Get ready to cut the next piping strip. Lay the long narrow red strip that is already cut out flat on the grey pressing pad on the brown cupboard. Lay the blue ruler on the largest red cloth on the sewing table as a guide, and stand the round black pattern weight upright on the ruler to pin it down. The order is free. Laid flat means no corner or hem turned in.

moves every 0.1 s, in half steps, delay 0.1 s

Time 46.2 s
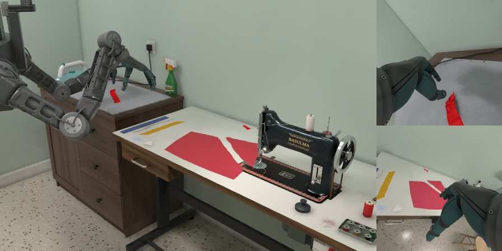C522 R451616651500600500596500529096t515488623i521606624m504606625r487607622e399638594 L383668862492596527528529409017t515475625i515431625m506456574r490460566e328657768

L500544520
L502538514
L501530508
L500526504
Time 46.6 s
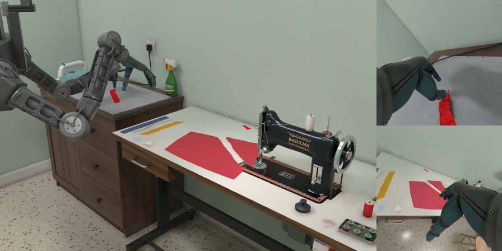C522 R451616651500600500596500529096t515488623i521606624m504606625r487607622e399638594 L383676865492596527528529408017t515475625i515431625m506456574r490460566e328657768

L500524500
L500522500
L500514500
hold
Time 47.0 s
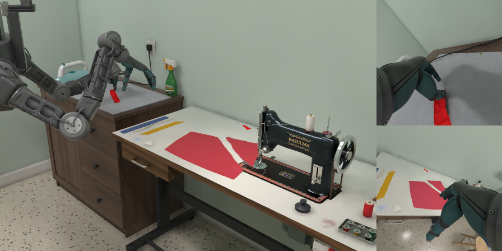C522 R451616651500600500596500529096t515488623i521606624m504606625r487607622e399638594 L383680865492596528528529409016t515475624i515431625m506456574r490460566e327657768

hold
L498506498
Lt501501500
L495504507
L493502523
L488500536
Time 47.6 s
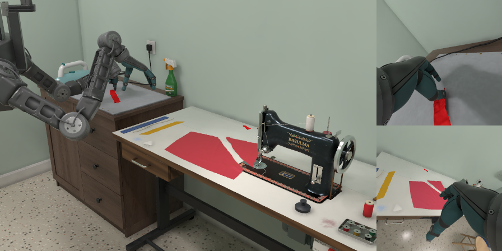C522 R451616651500600500596500529096t515488623i521606624m504606625r487607622e399638594 L383680866492596527528528408016t515475624i515431625m506456574r490460566e327657768

L488496538
L491486529496500498500
L496472517492500497500
L497456508483500496500
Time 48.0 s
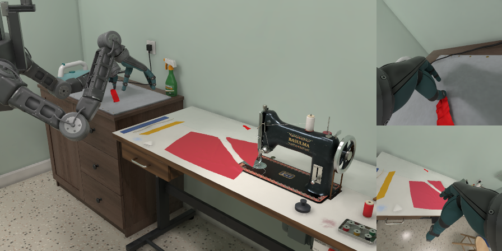C522 R450616651500600500596500529096t515488623i521606624m504606625r487607622e399638594 L381679872492596526529527408017t515475624i515431625m506456574r490460566e328654772

L498446504475500493500
L499440506469500490500
L499442506469500490500
L498456504475500493500
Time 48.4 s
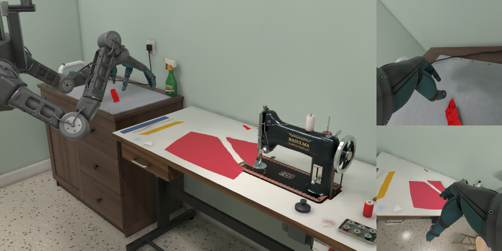C522 R451616651500600500596500529096t515488623i521606624m504606625r487607622e399638594 L381670873497599511529511405017t515475624i515431625m506456574r490460566e332647776

L500478500
hold
L500502498500500500500
hold
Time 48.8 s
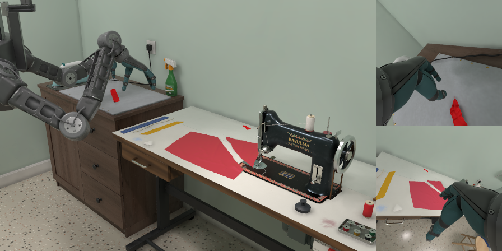C522 R451616651500600500596500529096t515488623i521606624m504606625r487607622e399638594 L381664873500600500529500404017t515475624i515431625m506456574r490460566e335641779

hold
hold
L498500500
L498500502
hold
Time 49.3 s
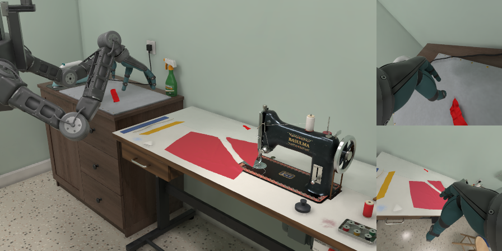C522 R451616651500600500596500529096t515488623i521606624m504606625r487607622e399638594 L381664873500600500529500404017t515475624i515431625m506456574r490460566e335641779

hold
hold
L502504498504512500500
L504506496510526499500
L505510491512534499500e464544486
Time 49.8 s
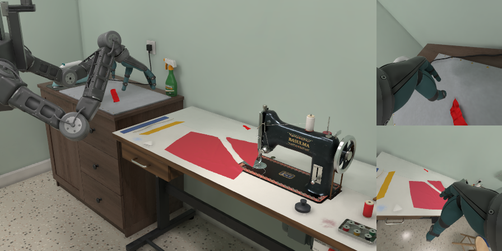C522 R451616651500600500596500529096t515488623i521606624m504606625r487607622e399638594 L381664873500600501527501404017t515475624i515431625m506456574r490460566e334642779

L505510491512534499500e462542488
L505510493512534499500
L505510495512534499500
L505510493512534499500
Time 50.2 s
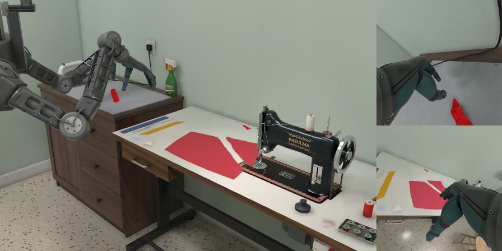C522 R451616651500600500596500529096t515488623i521606624m504606625r487607622e399638594 L382666872502600509504509400017t515475624i515431625m506456574r490460566e327651776

L503510494512532499500
L504510496512532499500
L504508496512534499500
L504508496512534499500
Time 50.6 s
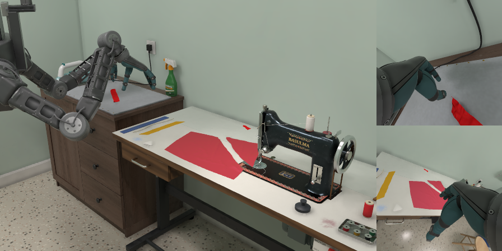C522 R451616651500600500596500529096t515488623i521606624m504606625r487607622e399638594 L383668871506598517482517403017t515475624i515431625m506456574r490460566e321656774

L504510496512534499500
L504510496512534497500
L504510496510530497500
L502506496508520499500
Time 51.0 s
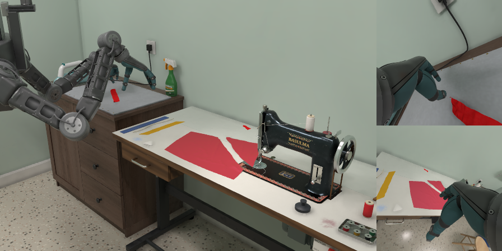C522 R451616651500600500596500529096t515488623i521606624m504606625r487607622e399638594 L384669870511597523460526412017t515475624i515431625m506456574r490460566e313660773

hold
L500500500500502500500
hold
hold
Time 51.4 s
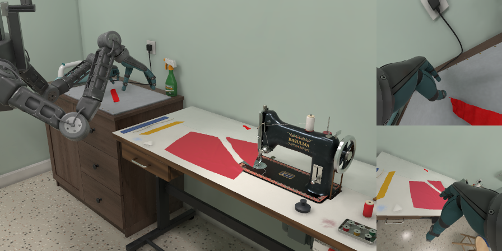C522 R451616651500600500596500529096t515488623i521606624m504606625r487607622e399638594 L385670870514596525452529417017t515475624i515431625m506456574r490460566e310661773

L516512514
L527524527
L525536523
L507538509500500498500
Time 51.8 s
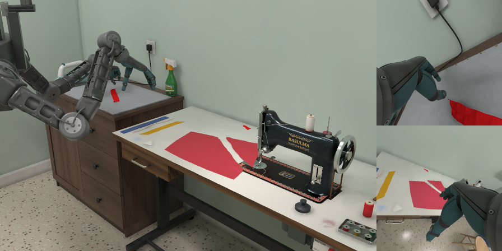C522 R450616651500600500596500529096t515488623i521606624m504606625r487607622e399638594 L387672873514596525452528417017t515475624i515431625m506456574r490460566e312659775

L491536495
L485524490
L484514488
L487512489
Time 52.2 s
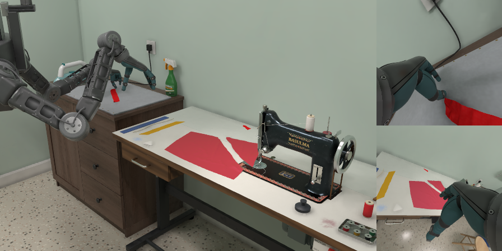C522 R450616651500600500596500529096t515488623i521606624m504606625r487607622e399638594 L387679873515596525453529417017t515475624i515431625m506456574r490460566e312660773

L491510491
hold
hold
Lt499503501
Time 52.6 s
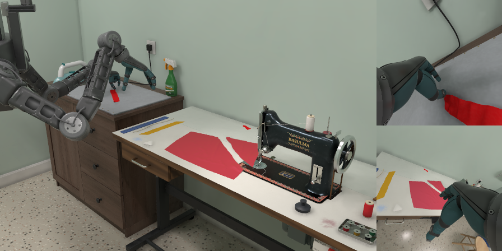C522 R451616651500600500596500529096t515488623i521606624m504606625r487607622e399638594 L385680872515596525453529417014t516473624i515431625m506456574r490460566e310662772

hold
L498496500498500502500t499504501
L496482500495500505500
L498462502487500508500t499505500
L500442504477500513500t499500500
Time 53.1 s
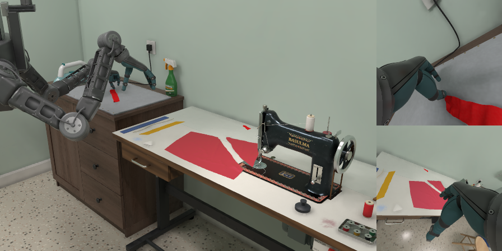C522 R450616651500600500596500529096t515488623i521606624m504606625r487607622e399638594 L385678871513597522452526416018t515476625i515431625m506456574r490460566e310661773

L505432507470500518500t500499500
L505434507468500518500t500498500
L503450506475500513500
L498474500487500508500
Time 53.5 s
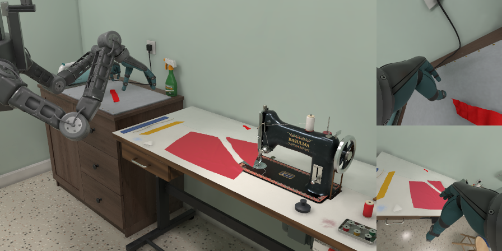C522 R451616651500600500596500529096t515488623i521606624m504606625r487607622e399638594 L385666872503600503450504413017t515476625i515431625m506456574r490460566e317651782

L498494498
hold
hold
hold
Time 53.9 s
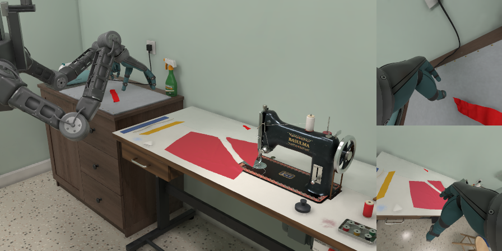C522 R451616651500600500596500529096t515488623i521606624m504606625r487607622e399638594 L385664871500600499450500413017t515476625i515431625m506456574r490460566e320647784

hold
L503502475502516498500
L508504451502536498500
L512506428502550498500
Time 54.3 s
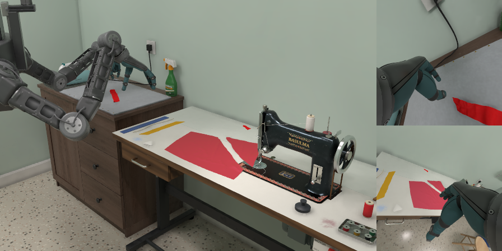C522 R451616651500600500596500529096t515488623i521606624m504606625r487607622e399638594 L385664869501600500445501417017t515476625i515431625m506456574r490460566e319648784

L513504422502556496500
L515502418503558494500
L515504418503560494500
L513504418502560496500
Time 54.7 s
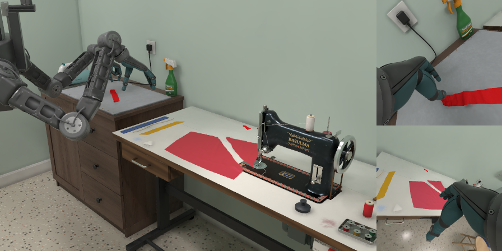C522 R451616651500600500596500529096t515488623i521606624m504606625r487607622e399638594 L388664853504600502418505443017t515476625i515431625m506456574r490460566e313655779

L515504418502560496500
L515504418502560496500
L515506418500560496500
L515508418498560496500
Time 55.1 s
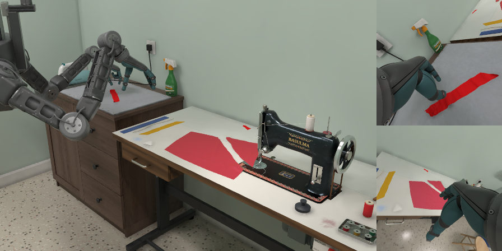C522 R451616651500600500596500529096t515488623i521606624m504606625r487607622e399638594 L391665837508600502402508481017t515476625i515431625m506456574r490460566e309659776

L515508420497560494500
L515508420497558494500
L515508420498558496500
L515508420498560496500e517500494
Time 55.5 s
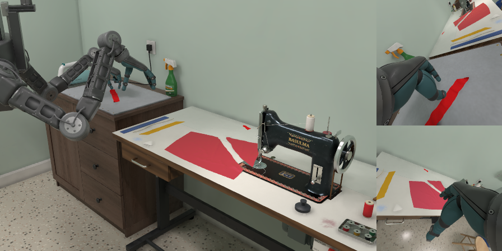C522 R451616651500600500596500529096t515488623i521606624m504606625r487607622e399638594 L394667821511599497403511522017t515476625i515431625m506456574r490460566e308660775

L515506422498560496500
L514506428498554496500
L513506438498544496500
L508504463498526498500
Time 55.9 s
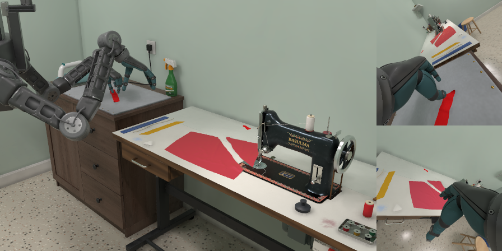C522 R451616651500600500596500529096t515488623i521606624m504606625r487607622e399638594 L397668805512599492419514557017t515476625i515431625m506456574r490460566e311660774

L502502486498510500500
hold
hold
L500500500500500500500
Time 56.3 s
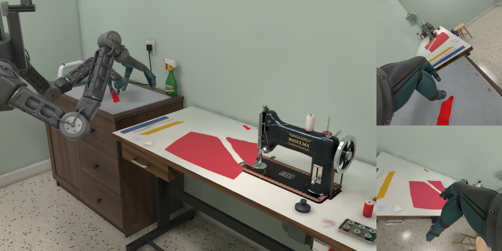C522 R451616651500600500596500529096t515488623i521606624m504606625r487607622e399638594 L397668802511599491424515563017t515476625i515431625m506456574r490460566e312660774

L498506504495500493500
L497518510486500484500
L495534511482500480500
L497544506488500487500
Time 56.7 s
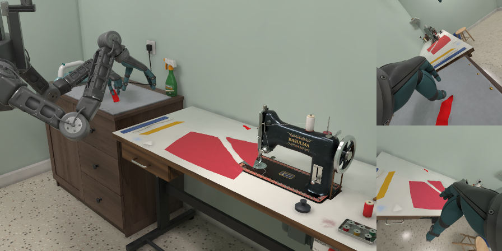C522 R451616651500600500596500529096t515488623i521606624m504606625r487607622e399638594 L397671803518597485425524562017t515476625i515431625m506456574r490460566e311661773

L498544498
L499532494
L499522488500500500500
L498518486
